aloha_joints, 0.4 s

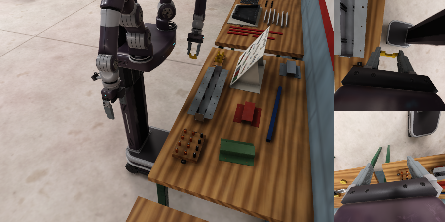R joints 82 29 -7 122 0 35 -82, 113 -544 1168, 0 -1 -100, 0 100 -1, 94. L joints 26 10 46 127 67 19 -4, 233 198 1058, -2 -35 -94, -100 1 2, 47. Torso joints 898. Base. Camera 601 -1171 1855, -28 68 -68, 93 36 -2
[0.458, 0.168, 0.803, 2.220, 1.169, 0.335, -0.065, 0.50, 1.425, 0.514, -0.119, 2.130, 0.003, 0.606, -1.427, 1.00, 0.898, 0.000, 0.000, 0.000]

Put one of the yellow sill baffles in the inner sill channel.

[0.023, 0.201, 0.865, 2.049, 1.474, 0.514, 0.090, 0.40, 1.426, 0.515, -0.119, 2.128, 0.004, 0.609, -1.429, 1.00, 0.898, 0.000, 0.000, 0.000]
